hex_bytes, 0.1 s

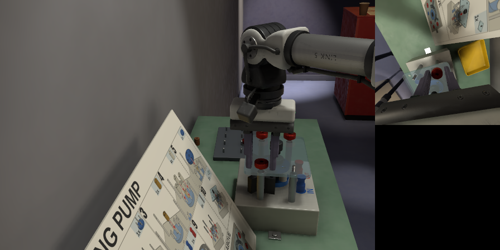R 123 355 621, 0 100 0, -97 0 25, 33. Base. Camera 1348, -2 40 92, 100 5 0

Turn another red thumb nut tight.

8008008008047FD587B25800800800
